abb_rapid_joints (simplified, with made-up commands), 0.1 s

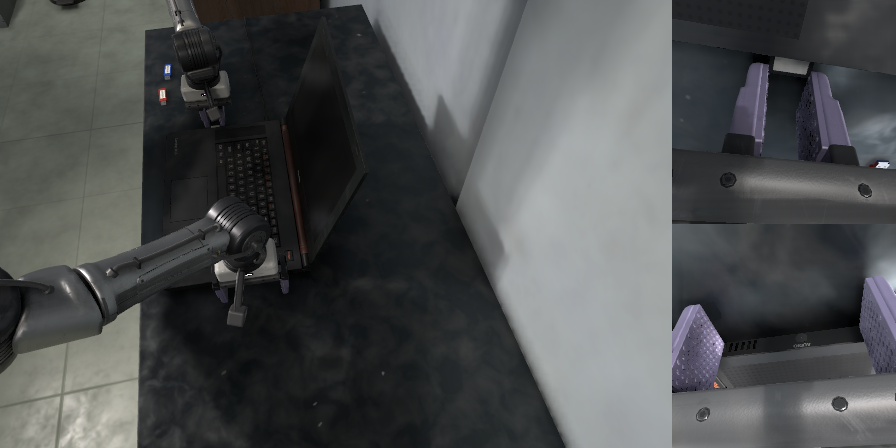R joints 71 50 -98 89 77 -68 -52, 531 -318 21, 0 0 -100, -100 -9 0, 94. L joints 59 34 -87 107 61 -84 -11, 437 115 24, 0 0 -100, -100 -8 0, 23. Torso joints 304. Base. Camera 639 -714 755, 5 57 -82, 100 -9 0
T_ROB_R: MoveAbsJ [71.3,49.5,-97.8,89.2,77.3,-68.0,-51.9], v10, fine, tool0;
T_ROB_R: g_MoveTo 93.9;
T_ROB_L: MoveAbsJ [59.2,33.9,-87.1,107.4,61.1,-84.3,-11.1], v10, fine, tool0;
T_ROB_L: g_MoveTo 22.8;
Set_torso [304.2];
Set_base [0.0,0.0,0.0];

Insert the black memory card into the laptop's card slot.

T_ROB_R: MoveAbsJ [71.2,49.2,-97.8,89.5,77.1,-68.0,-50.9], v30, fine, tool0;
T_ROB_R: g_MoveTo 94.0;
T_ROB_L: MoveAbsJ [59.3,31.8,-87.1,106.3,60.9,-84.6,-10.4], v100, fine, tool0;
T_ROB_L: g_MoveTo 0.0;
